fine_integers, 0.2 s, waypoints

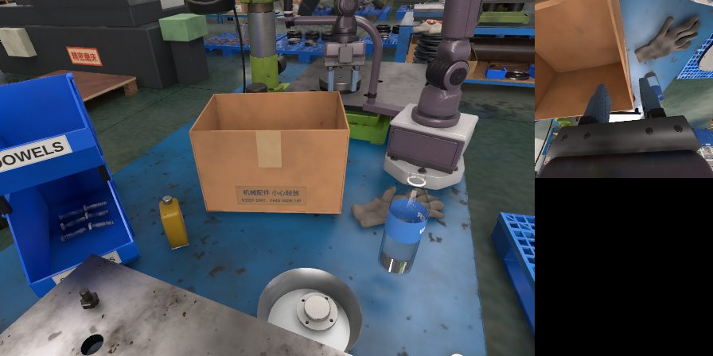R 251 -188 319, 18 11 -98, -54 84 0, 46. Camera 976 161 591, -62 -53 -57, -62 78 -6
25057,-18831,31893,-8314,28146,869,4559

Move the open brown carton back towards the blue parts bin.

22458,-20017,31297,-8422,28237,793,4559
